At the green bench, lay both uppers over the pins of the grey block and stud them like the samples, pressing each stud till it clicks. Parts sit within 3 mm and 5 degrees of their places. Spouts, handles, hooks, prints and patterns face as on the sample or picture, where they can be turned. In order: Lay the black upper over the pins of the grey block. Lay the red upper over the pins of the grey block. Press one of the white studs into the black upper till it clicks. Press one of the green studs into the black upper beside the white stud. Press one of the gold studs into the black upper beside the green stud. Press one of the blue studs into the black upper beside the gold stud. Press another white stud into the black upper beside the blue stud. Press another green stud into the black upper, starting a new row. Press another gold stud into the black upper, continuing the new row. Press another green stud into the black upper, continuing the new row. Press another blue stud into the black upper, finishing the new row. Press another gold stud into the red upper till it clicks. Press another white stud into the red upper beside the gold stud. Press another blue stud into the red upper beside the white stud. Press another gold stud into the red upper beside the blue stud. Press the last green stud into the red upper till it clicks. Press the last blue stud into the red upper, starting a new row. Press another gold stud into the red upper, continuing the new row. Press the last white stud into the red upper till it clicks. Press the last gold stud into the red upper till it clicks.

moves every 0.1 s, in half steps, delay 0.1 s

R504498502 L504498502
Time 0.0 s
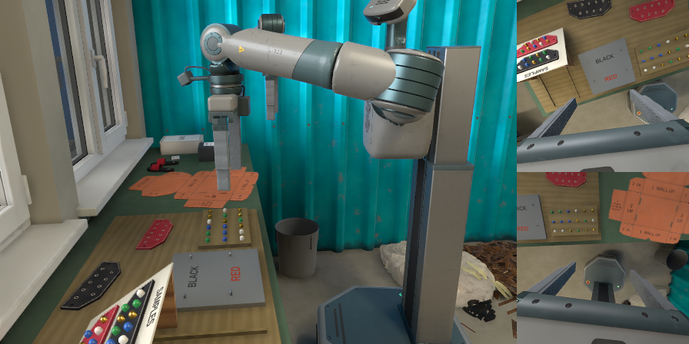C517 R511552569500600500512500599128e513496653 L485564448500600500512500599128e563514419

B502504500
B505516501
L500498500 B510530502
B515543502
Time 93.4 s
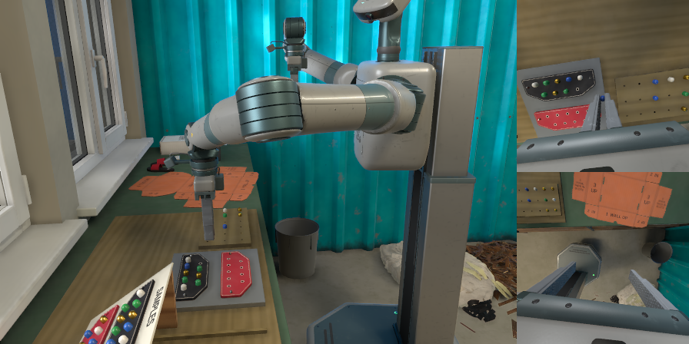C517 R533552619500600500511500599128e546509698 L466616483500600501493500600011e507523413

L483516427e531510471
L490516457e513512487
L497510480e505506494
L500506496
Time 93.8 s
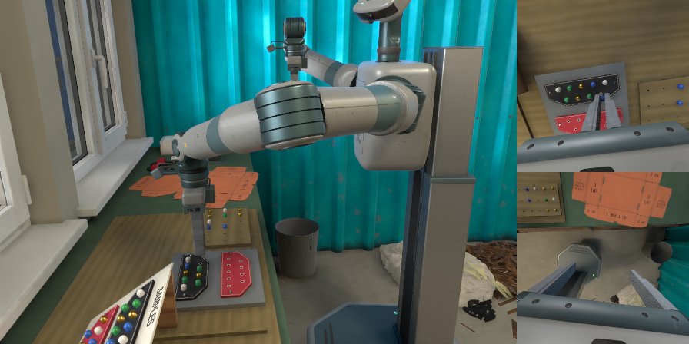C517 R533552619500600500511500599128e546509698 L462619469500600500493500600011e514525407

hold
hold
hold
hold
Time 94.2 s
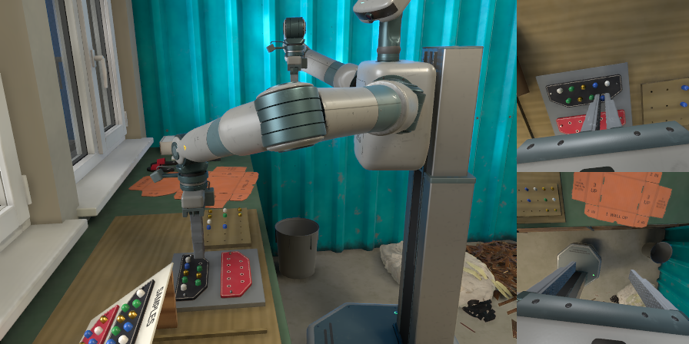C517 R533552619500600500511500599128e546509698 L462620469500600500493500600011e514525407

hold
hold
L501496503
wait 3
L503512499
L505522498
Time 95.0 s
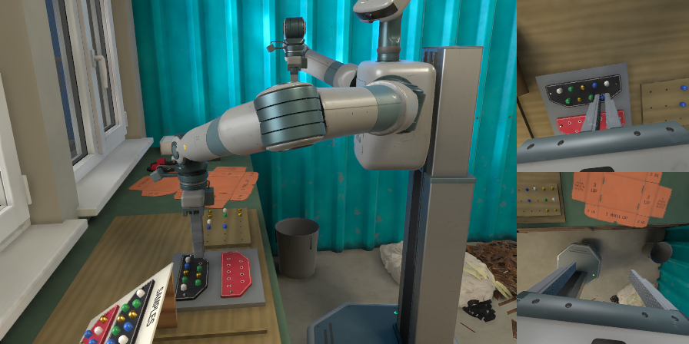C517 R533552619500600500511500599128e546509698 L462619469500600500493500600011e513525407

L505528498
L503522499
L503520499
L503520499
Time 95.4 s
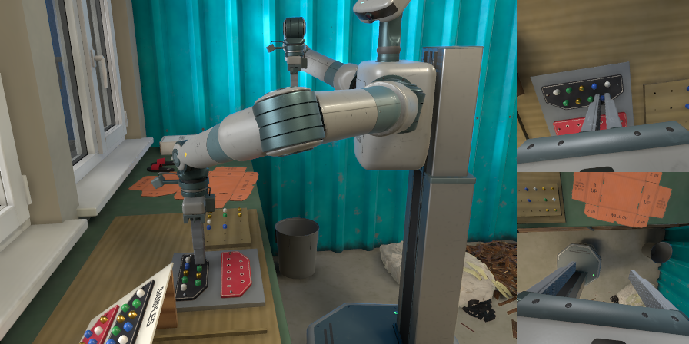C517 R533552619500600500511500599128e546509698 L462624469500600500493500600011e513527407

L504524497
L504530496
L504530496
L506528496
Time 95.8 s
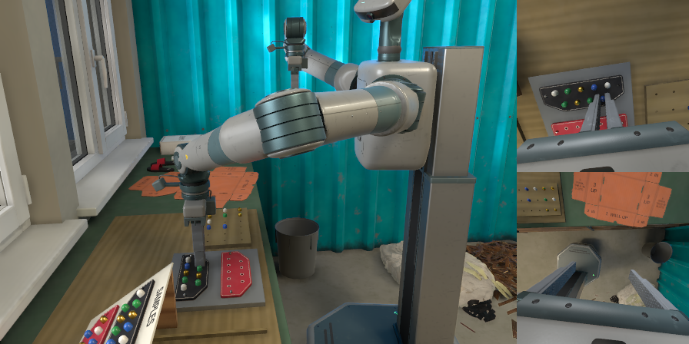C517 R534552619500600500510500599128e546509698 L462625469500600500493500600011e513528407

L506528496500500500500
hold
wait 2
L504516497
L503506499
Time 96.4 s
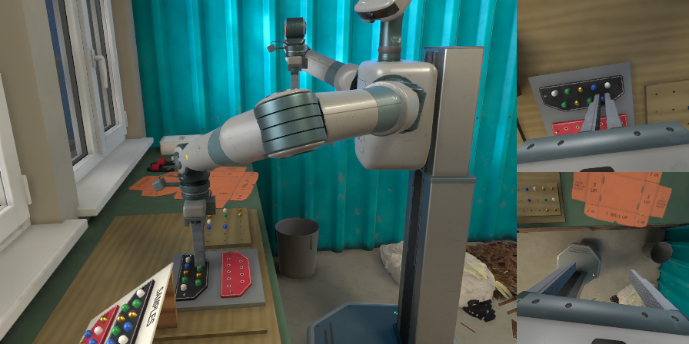C517 R534552619500600500511500599128e546510698 L462625469499600500493500600011e513529407

L503502499
L503500499500500500510
L503498499500500500509
hold
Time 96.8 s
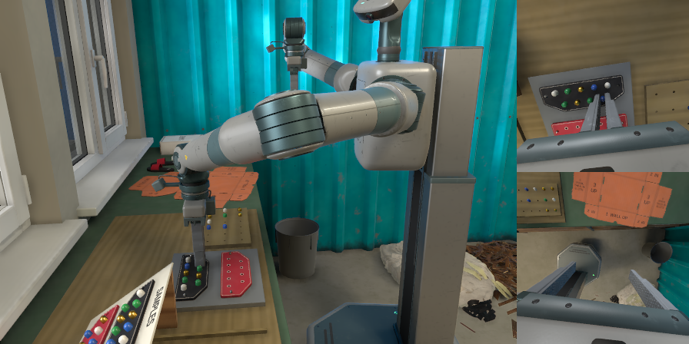C517 R533552619500600500511500599128e546509698 L462625469500600500493500600021e513529407

hold
L502494501
L502476505
L501458516500500500504e495478506
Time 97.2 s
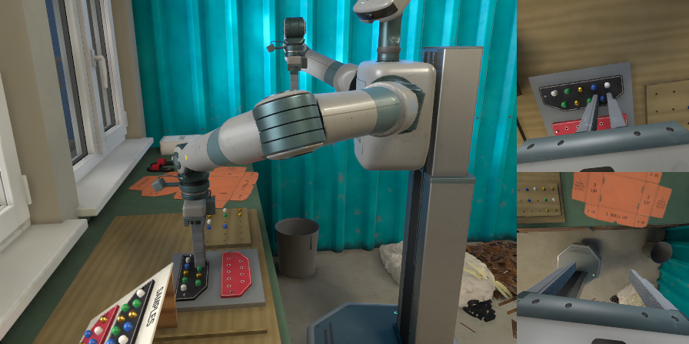C517 R533551619500600500511500599128e546509698 L462625469500600500493500600020e513529407

L501452547e477470524
L500460583e450476551
L499476614e429484574
L497488631e419488589
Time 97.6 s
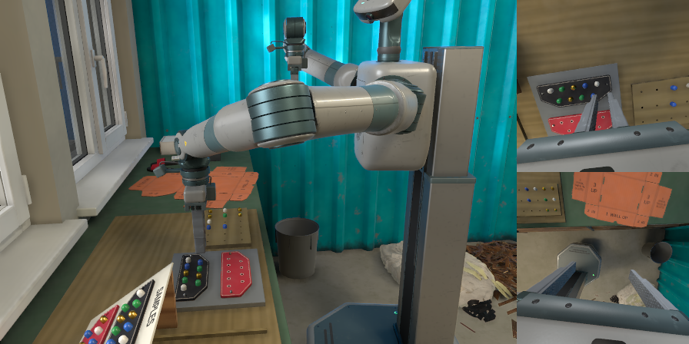C517 R533551619500600500511500599128e546509698 L462618477500600500493500600024e510525410

L498496638e420492596
L499498639e423492602
L499500639
L497498638
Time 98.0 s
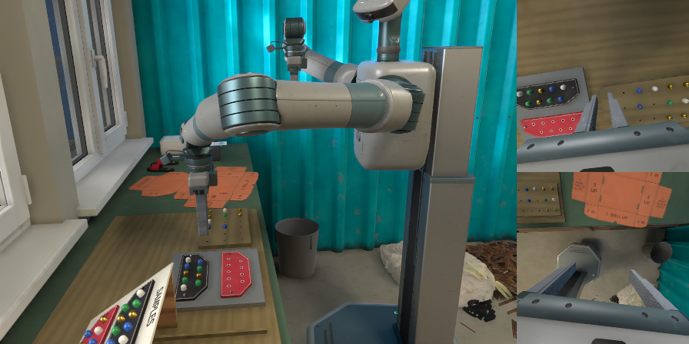C517 R533552619500600500511500599128e546509698 L461617503500600500493500600024e494522430

L497498638
L497498638e443504617
L497500638e449502622
L498504633e456506621
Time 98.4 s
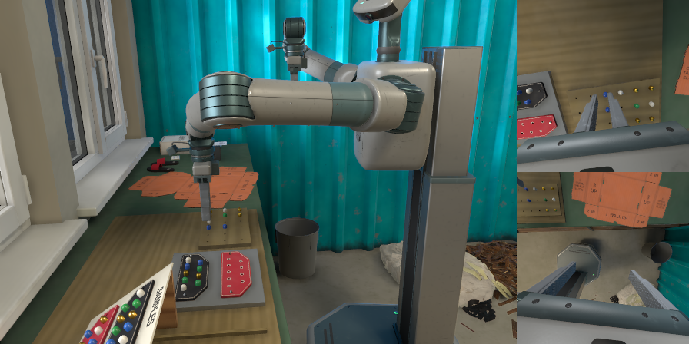C517 R533551619500600500511500599128e546509698 L460617524500600499493501600024e486523444

L499514609
L500524580
L500532545
L502536519
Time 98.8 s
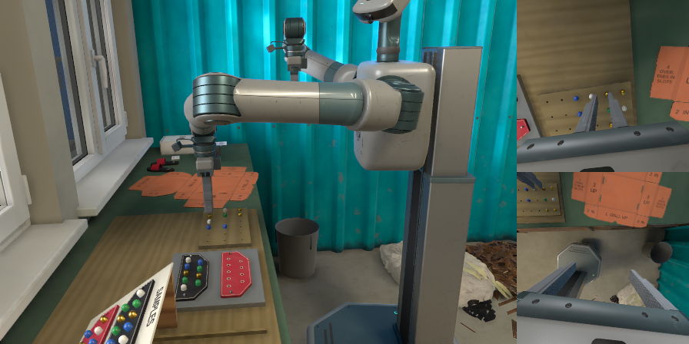C517 R533552619500600500511500599128e546509698 L460621543501600499493501600024e479525465

L501530503
L501522498
L501514498
L503508499
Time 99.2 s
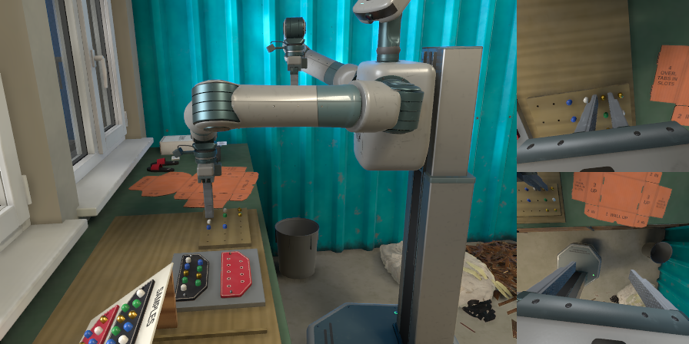C517 R533552619500600500511500599128e546509698 L460625543500600500493500600024e479528466

hold
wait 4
L502498496
L500498496
hold
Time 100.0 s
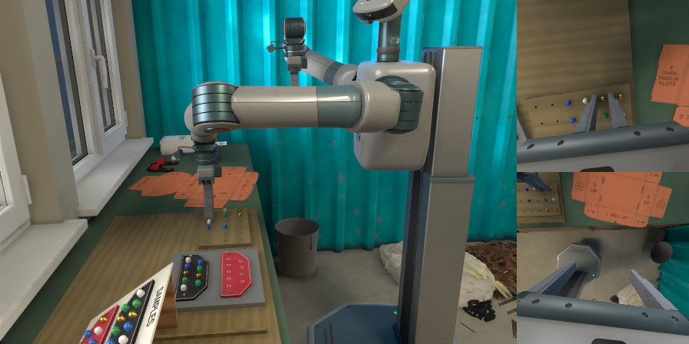C517 R533552619500600500511500599128e546509698 L460626543500600500493500600024e478529466

hold
hold
L504500497500500500476
hold
hold
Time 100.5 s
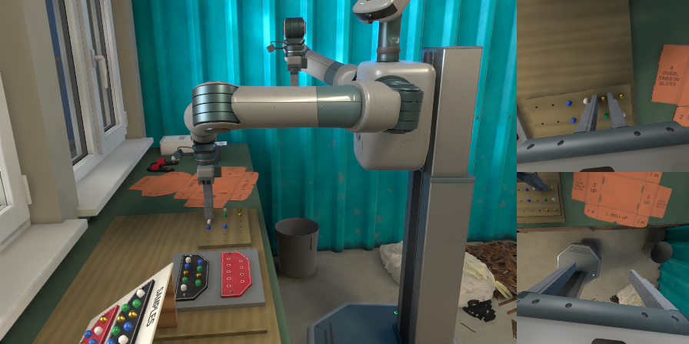C517 R533552619500600500511500599128e546509698 L460626543500600500493500600011e479529465

L502500496
L503496495
L503472490
L505448480e506466483
L513438448e515456452
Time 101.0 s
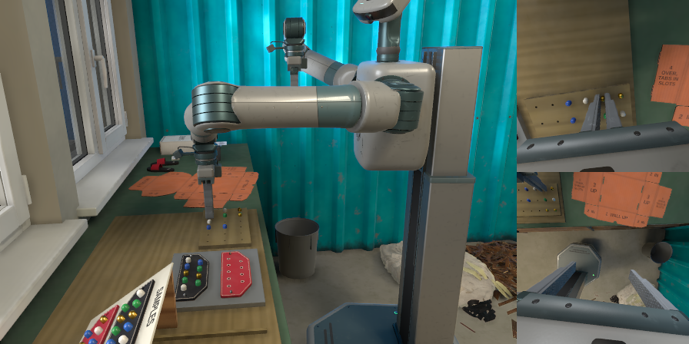C517 R533552619500600500511500599128e546509698 L460625543500600500494500600011e479529465

L520448416e526466417
L527470386e537480391
L529486367e547492376
L532496362e555496373
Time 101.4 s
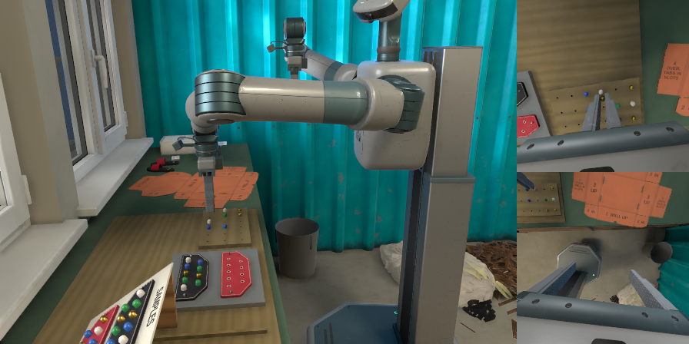C517 R533552619500600500510500599128e546509698 L462617532500600500493500600011e483522453

L533498360e562498377
L533498360e570500379
L533498360e578502382
L533500360e585504386
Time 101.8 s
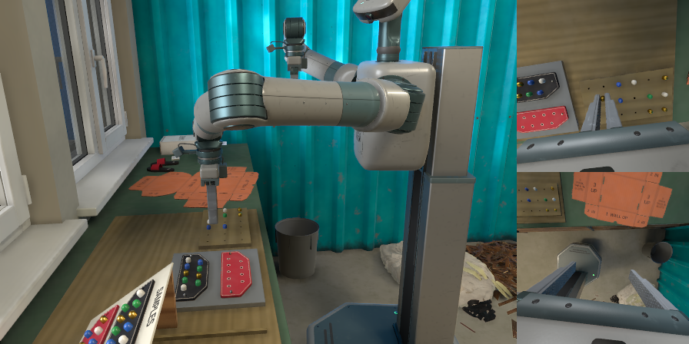C517 R533552619500600500511500599128e546509698 L467616508500600501493499600011e493521431

L533500360
L533500360
L533498360
L530498361
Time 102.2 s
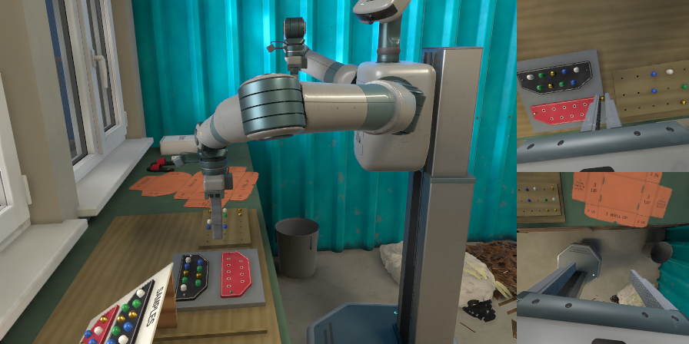C517 R533552619500600500511500599128e546510698 L472616484500600501493499600011e509523411

L532498362e610518416
L532500362e612518425
L532502366e613520432
L527512384e596524448
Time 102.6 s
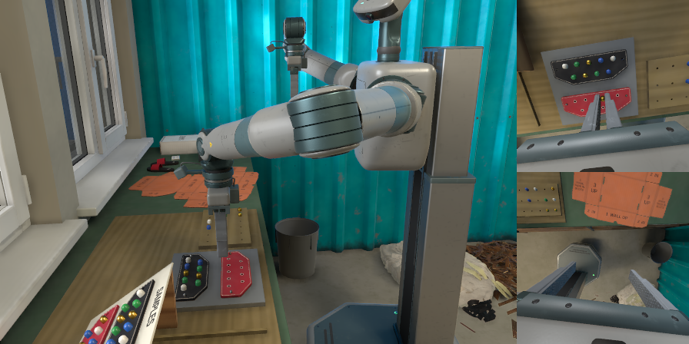C517 R533551619500600500511500599128e546509698 L477616461500600501493499600011e528526396

L522518412e569522465
L513518448e539512481
L505510476
L503504495
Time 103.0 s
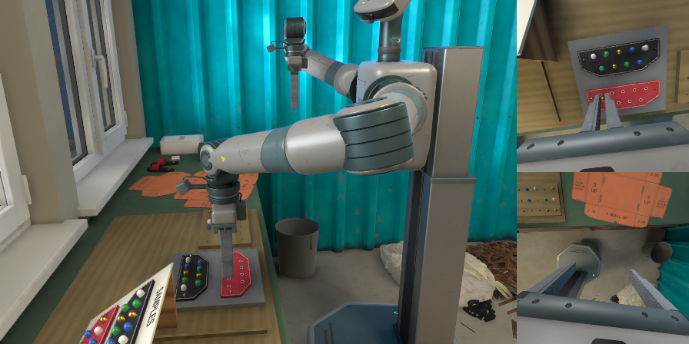C517 R533552619500600500511500599128e546509698 L481619444500600501493499600011e542530389

L502500501
hold
hold
hold
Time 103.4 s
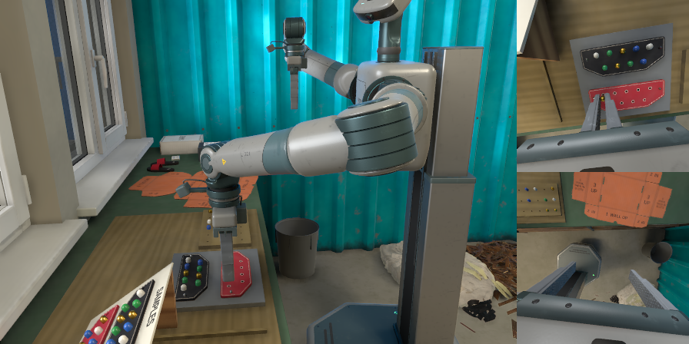C517 R533552619500600500511500599128e546510698 L481620443500600500493500600011e543530388

hold
hold
L501498503
hold
hold
L501498503
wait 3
L502508501
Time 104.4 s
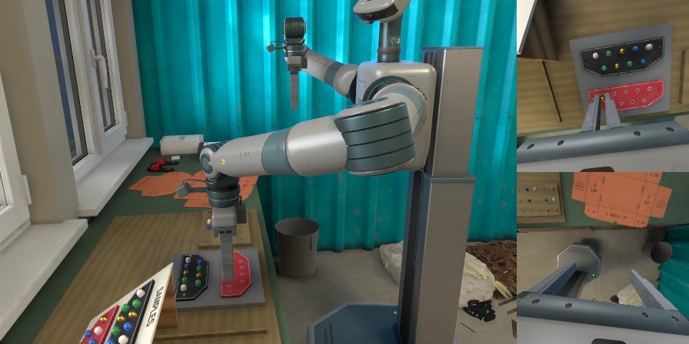C517 R533552619500600500511500599128e546510698 L481620443500600500493500600011e542530389

L502518501
L500522500
L501518498
L503518499
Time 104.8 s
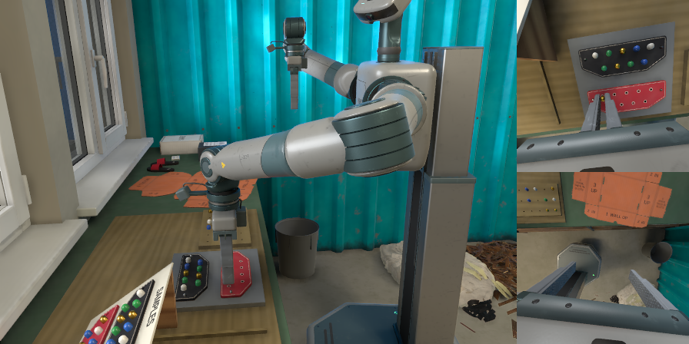C517 R533552619500600500511500599128e546510698 L481623443500600500493500600011e541531389

L503520499
L505528498
L506536496
L506536496
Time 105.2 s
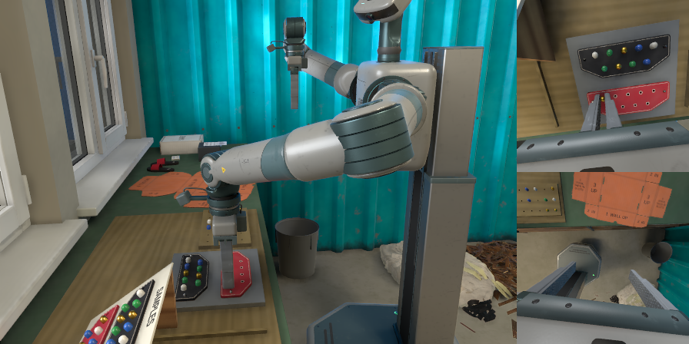C517 R534551619500600500511500599128e546509698 L481625443500600500493500600011e541531389

hold
hold
hold
L505518498
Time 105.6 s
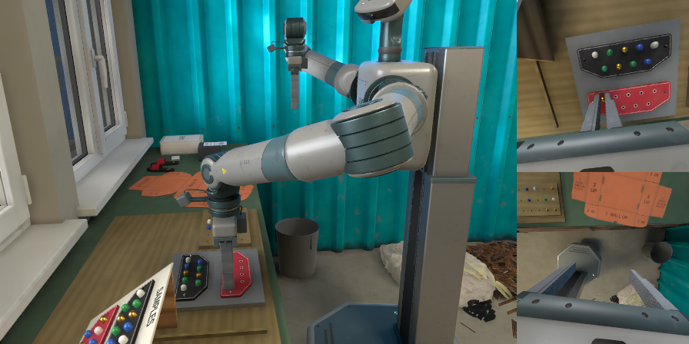C517 R534552619500600500511500599128e546510698 L481625443500600500494500600011e541531389

L503506499
L502500501
L502498501500500500510
L502496501500500500509
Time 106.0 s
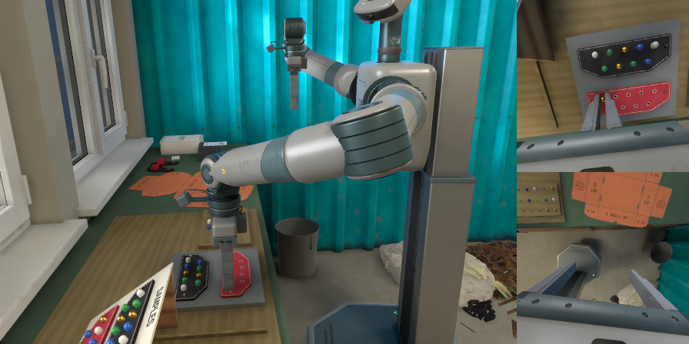C517 R533552619500600500511500599128e546510698 L481625443500600500493500600021e541532389

hold
hold
L504494502
L502476505
L498456517500500500504
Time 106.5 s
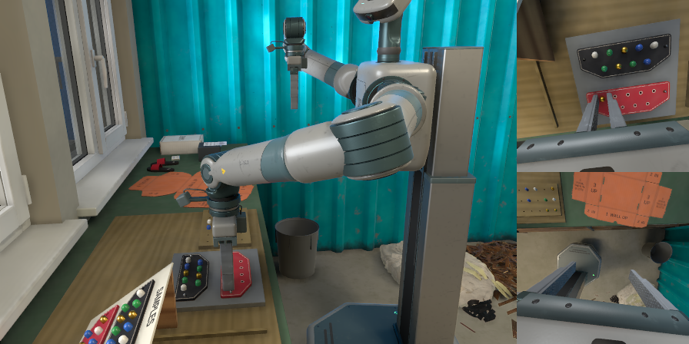C517 R533551619500600500511500599128e546509698 L481625443500600500493500600020e541531389

L489452553
L481462591e426468536
L473478621e395466557
L469488637e380466574
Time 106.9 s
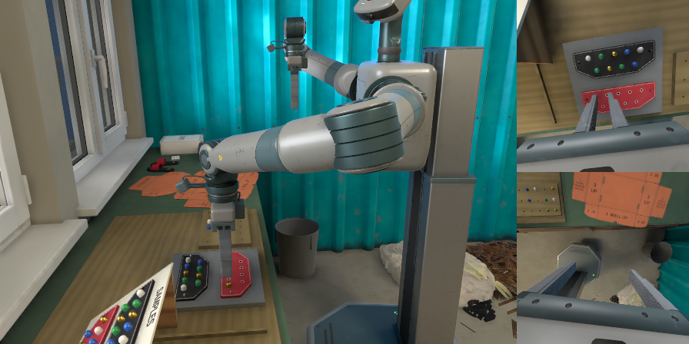C517 R534551619500600500511500599128e546509698 L479618450500600500494500600024e537529391

L471496642e376476585
L470496644e382478591
L471498642e388482598
L471498642
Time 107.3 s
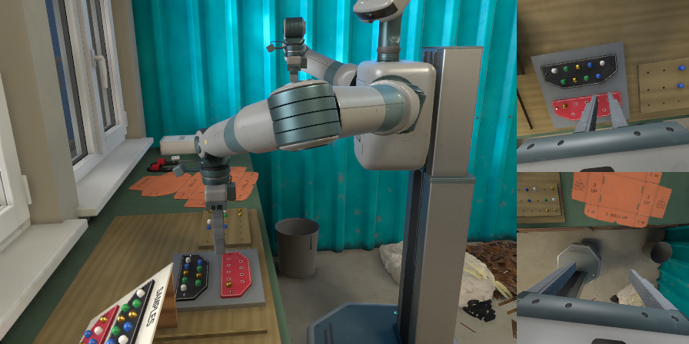C517 R533552619500600500511500599128e546509698 L473617476500600500493500600024e511523409

L468496643
L468498643
L469500641e413496624
L471498642
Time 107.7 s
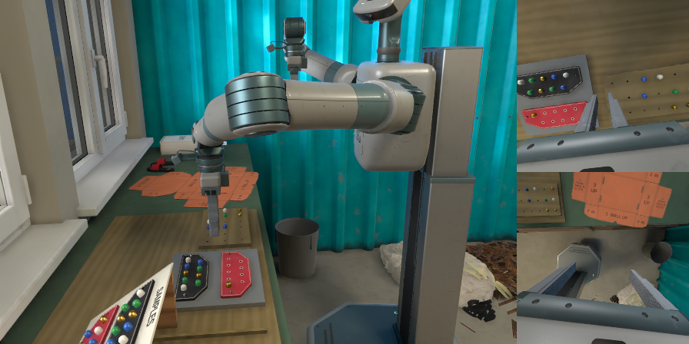C517 R533552619500600500511500599128e546509698 L468617497500600499493501600024e499522423

L471498642
L471502638
L475514615
L482526585
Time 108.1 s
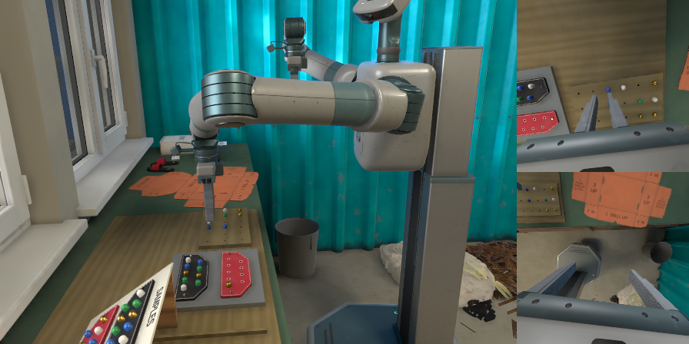C517 R533552619500600500511500599128e546509698 L463617522501600499493501600024e486522445

L491534549
L496536521e489520526
L500530504
L501524498
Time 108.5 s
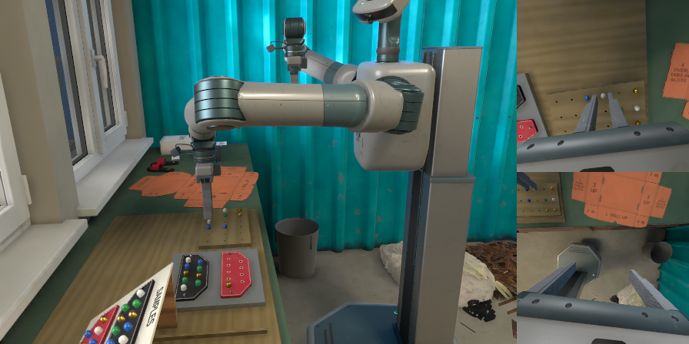C517 R533552619500600500511500599128e546509698 L460623533501600500493500600024e481526456

L501514498
hold
hold
hold
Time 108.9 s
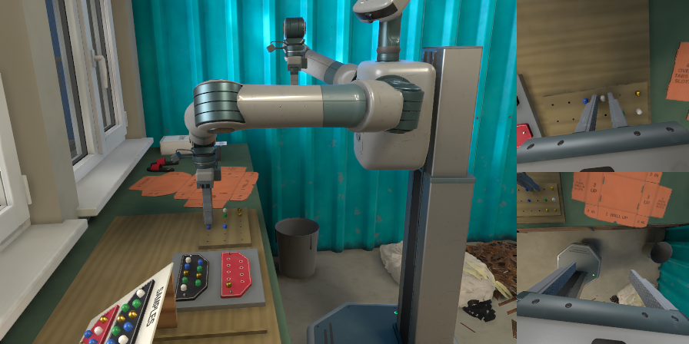C517 R533552619500600500511500599128e546509698 L460626533500600500493500600024e481527456

L503500499
hold
hold
L502500496
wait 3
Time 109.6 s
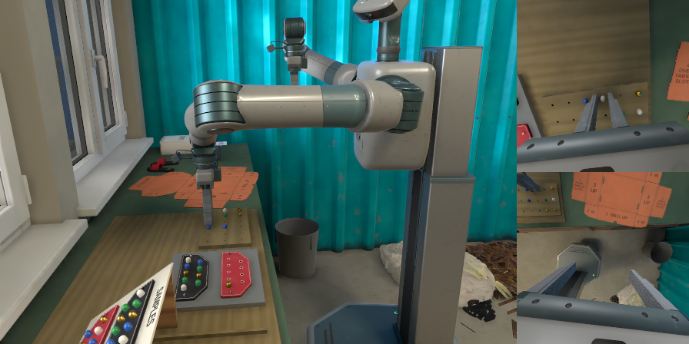C517 R533552619500600500511500599128e546509698 L460626533500600500493500600024e481528456

hold
L503498499500500500476
hold
hold
hold
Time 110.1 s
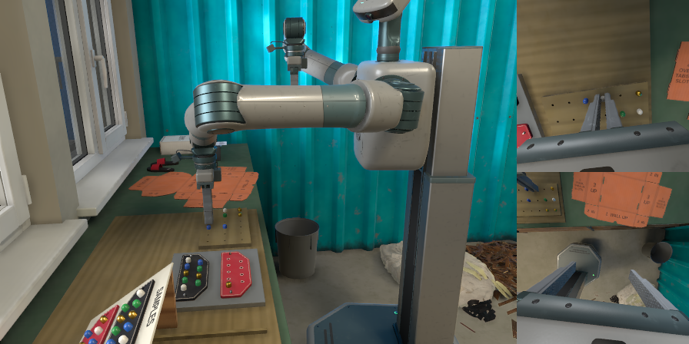C517 R533552619500600500511500599128e546509698 L460626533500600500494500600011e481528456

L502486496
L504462493
L507444472
L516442441
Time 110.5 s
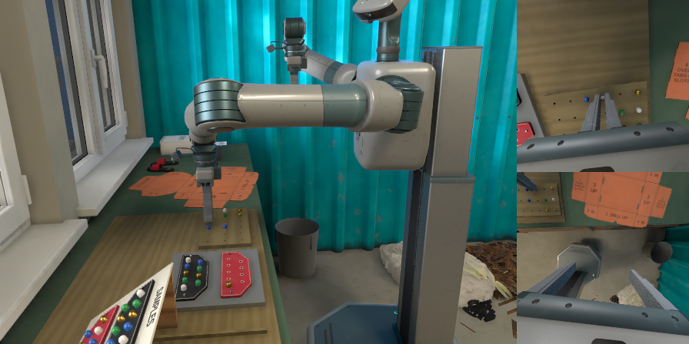C517 R533552619500600500511500599128e546509698 L461622532500600500494500600011e482525454

L525456407e538472412
L530476383e549482395
L534490371500498500500e558492386
L535498370e565500385
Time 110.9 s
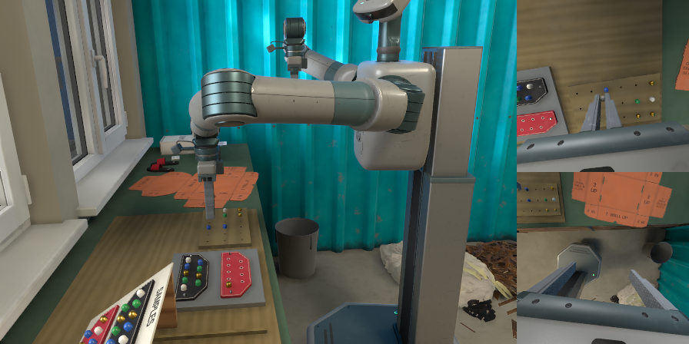C517 R533552619500600500511500599128e546509698 L465616514500600501493499600011e490521437

L536500368e571502390
L535500370
L536498368
L536498368
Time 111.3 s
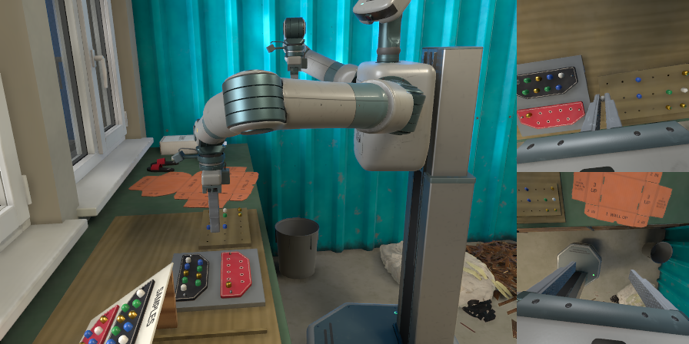C517 R533552619500600500511500599128e546510698 L470616492499600501493499600011e503522418

L536498368
L535500370e599514411
L535500370e606514415
L535500370e609516423
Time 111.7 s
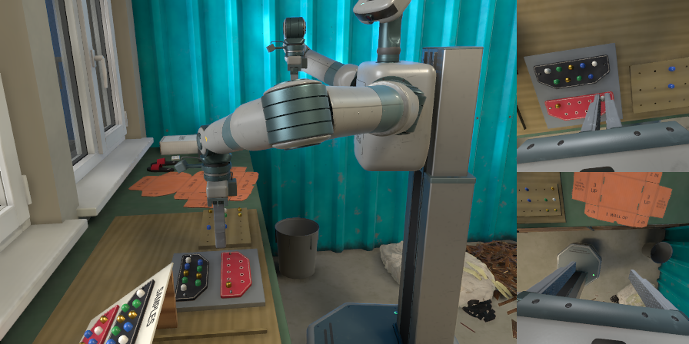C517 R533551619500600500511500599128e546509698 L476616470500600501493499600011e521524401

L531506381e601522434
L526514405e577522454
L516518437
L510516467
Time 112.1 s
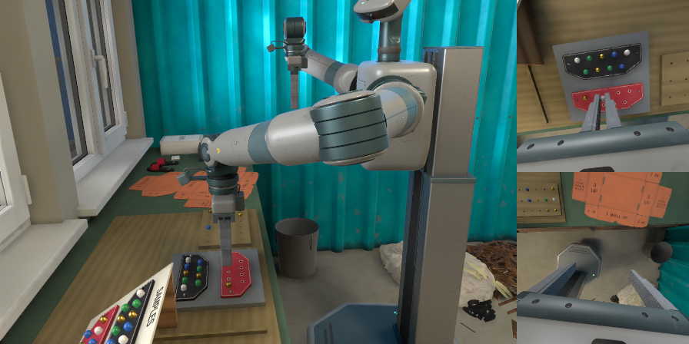C517 R533551619500600500511500599128e546509698 L480618454500600501493499600011e534527393

hold
L504502497
L502500501
hold
hold
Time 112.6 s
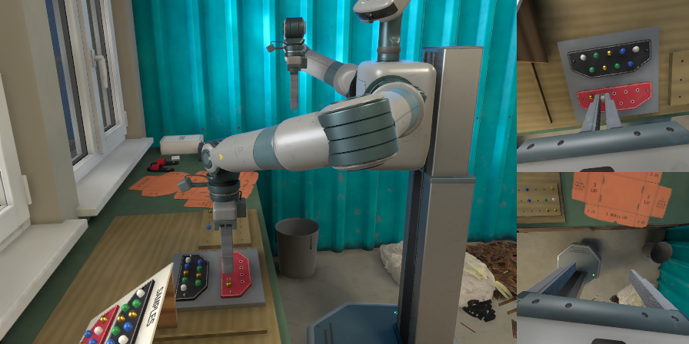C517 R533552619500600500511500599128e546509698 L481620451500600500493500600011e537529391

hold
hold
hold
L501496503
hold
hold
L502496501
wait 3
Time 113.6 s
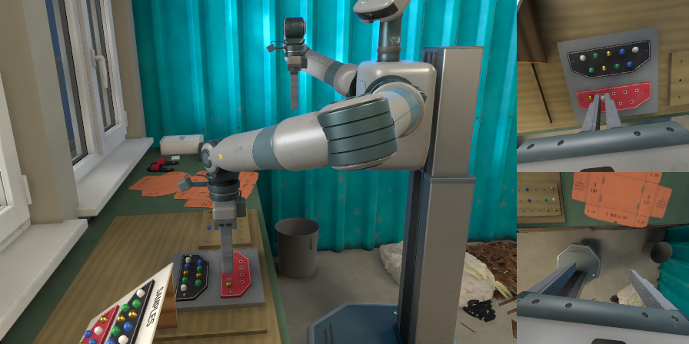C517 R533552619500600500511500599128e546509698 L480619451500600500493500600011e537529391

L500510500
L501522498
L501526498
L503522499
L503518499
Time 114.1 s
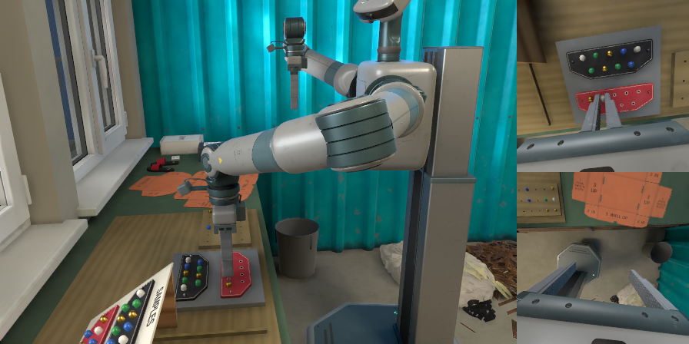C517 R533552619500600500511500599128e546509698 L480622451500600500493500600011e536530391

L503520499
L503526499
L505534498
L506536496
